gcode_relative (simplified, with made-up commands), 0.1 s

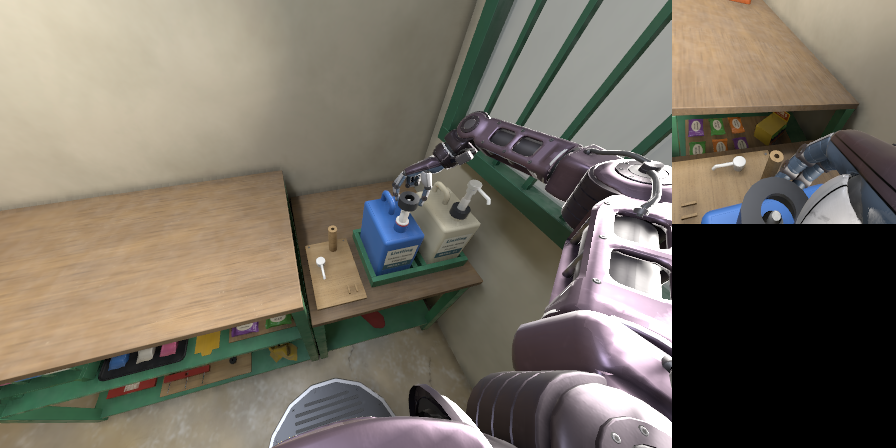R 500 -315 338, -32 19 -93, 68 73 -9, 44, tips 13 10 104, 20 67 105, 5 68 105, -9 36 47, -18 35 42. Base. Head -14 49. Camera 126 -23 735, 64 -16 -75, -25 -97 0

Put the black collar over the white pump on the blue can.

G91 G1 X-0.3 Y0.6 Z-12.4 A0.1 B0.2 C3.6 S29.5
